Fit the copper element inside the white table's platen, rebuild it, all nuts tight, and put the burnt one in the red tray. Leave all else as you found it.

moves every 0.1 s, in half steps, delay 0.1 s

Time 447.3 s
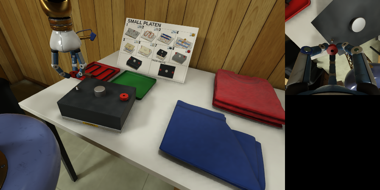C537 R443567366500600500518500402025t500480646i517510646m482510646e470454308

hold
hold
hold
R500520500
R500538500
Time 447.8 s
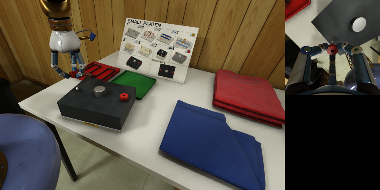C537 R443568366500600500517500401025t500480646i517510646m482510646e470454307

R501544502
R500542500
R502532499
R500520500
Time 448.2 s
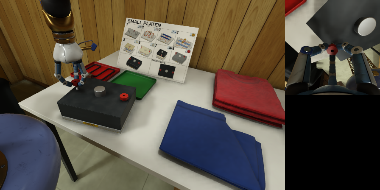C537 R443577366500600499517499401025t500480646i517510646m482510646e471459313

R500508500
hold
hold
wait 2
R500506500
